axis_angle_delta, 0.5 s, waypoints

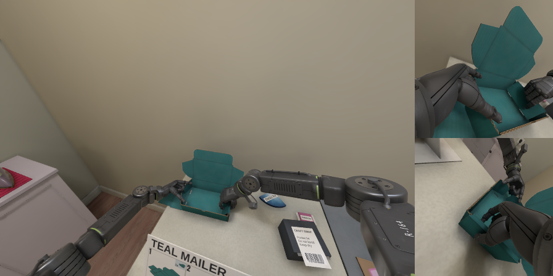R 476 -135 844, -2 -8 -100, 23 97 -9, 12, tips 13 24 105, 18 59 105, 5 37 62, -8 34 55, -18 33 49. L 562 48 864, -31 -90 -31, -95 32 0, 60, tips 13 10 103, 13 -89 104, 5 -36 61, -8 -34 55, -18 -33 50. Base. Camera 141 -8 1450, 83 -8 -55, -10 -100 0

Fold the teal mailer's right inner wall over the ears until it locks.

right position: 0.1 0.0 0.0; rotation: 0.39 0.91 0.17 0.1; gripper: 0.8; thumb: 0.1 0.2 0.0; index: 0.0 -0.2 0.0; middle: 0.0 0.0 0.0; ring: 0.0 0.0 0.0; little: 0.0 0.0 0.0
left position: -0.1 -0.1 -0.8; rotation: 0.26 0.96 0.03 3.5; gripper: 6.1; thumb: -0.2 0.0 0.0; index: 0.0 0.0 0.0; middle: 0.0 -0.1 0.2; ring: 0.0 0.0 0.0; little: 0.1 0.1 -0.1
base: 0.0 0.0 0.0
